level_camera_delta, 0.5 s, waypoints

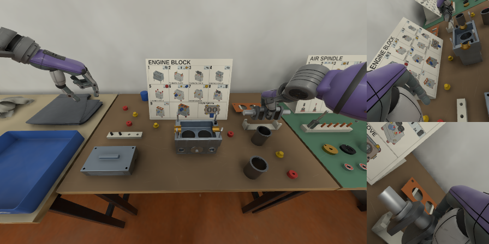R 358 345 403, 28 96 0, -2 0 100, 10, tips 15 31 124, 15 65 125, 7 45 62, -11 43 55. L -323 224 349, 0 100 -1, -86 0 -50, 24, tips 15 -20 124, 15 -74 126, 6 -44 74, -10 -40 66. Base. Head 0 45. Camera 1266, 0 71 71, 100 0 0

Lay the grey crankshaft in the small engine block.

R333436417500498501490t503535484i507463482m500500500r500500500 L499500499500500500501t500501500i500500500m500500500r500500500 E500500
